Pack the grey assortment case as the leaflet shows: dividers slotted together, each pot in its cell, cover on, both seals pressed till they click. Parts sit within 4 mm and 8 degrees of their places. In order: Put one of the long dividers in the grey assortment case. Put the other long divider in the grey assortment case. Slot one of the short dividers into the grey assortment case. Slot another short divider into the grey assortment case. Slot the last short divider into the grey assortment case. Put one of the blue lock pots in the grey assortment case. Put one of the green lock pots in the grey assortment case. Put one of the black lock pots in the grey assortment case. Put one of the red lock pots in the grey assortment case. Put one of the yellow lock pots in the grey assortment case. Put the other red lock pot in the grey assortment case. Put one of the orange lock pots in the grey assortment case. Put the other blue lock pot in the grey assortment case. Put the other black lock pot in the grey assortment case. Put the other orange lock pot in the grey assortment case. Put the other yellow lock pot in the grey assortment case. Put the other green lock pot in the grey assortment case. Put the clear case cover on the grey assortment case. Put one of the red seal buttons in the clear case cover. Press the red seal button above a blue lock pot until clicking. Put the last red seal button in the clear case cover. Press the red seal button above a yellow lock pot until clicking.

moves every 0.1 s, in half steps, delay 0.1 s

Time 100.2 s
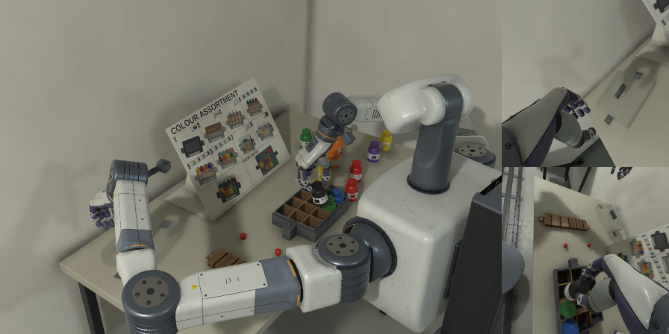C533 R539724574522597503405522478022t515528624i524564625m507564625r490543556l478542551e628684605 L417713520500600500568500427030t515476624i521431626m504431625r488430622l472428609e454679423

hold
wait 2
R504516502
R506532502
R506542502
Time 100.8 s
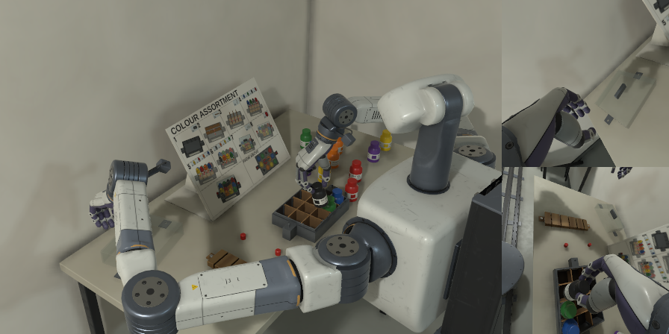C533 R540726574522597503405522478022t515528624i524564625m507564625r490543556l478542551e629686605 L417713520500600500568500427030t515476624i521431626m504431625r488430622l472428609e454679423

R504540502
R502532501
R500522500
R494514500e496498500
